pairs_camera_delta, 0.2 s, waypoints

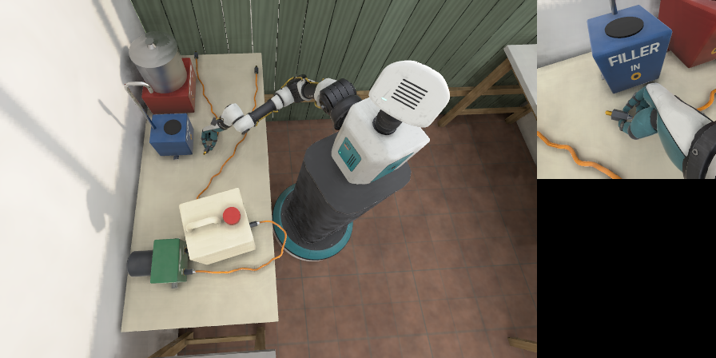R -288 -155 1292, -19 86 47, -85 -39 36, 6, tips 14 34 124, 16 65 125, 7 45 63, -10 43 57, -22 41 51. Base. Camera 2021, 2 -36 -93

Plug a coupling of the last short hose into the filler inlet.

position x=+4 y=-13 z=+2 rotation rx=-0.4 ry=+3.6 rz=+9.9 grip=-6 thumb thumb_x=+2 thumb_y=+9 thumb_z=-3 index index_x=+1 index_y=-9 index_z=-2 middle middle_x=+0 middle_y=+0 middle_z=-1 ring ring_x=+0 ring_y=+0 ring_z=-1 little little_x=+1 little_y=-1 little_z=+1 | base forward=+0 left=+0 turn_left=+0.0
